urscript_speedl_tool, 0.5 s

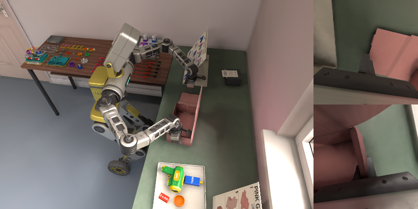R 87 1153 713, 21 98 -4, -27 2 -96, 10. L 199 1149 1143, 1 100 2, -26 2 -96, 0. Base. Camera 1942, -4 75 66, 100 5 0

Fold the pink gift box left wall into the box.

speedl(in_tool([0.000, 0.000, 0.000, 0.00, 0.00, 0.00]), a=5) # right
rq_move(238) # right
speedl(in_tool([0.018, -0.006, 0.037, 0.00, 0.00, 0.02]), a=5) # left
rq_move(255) # left
set_base([0.000, 0.000, 0.000])
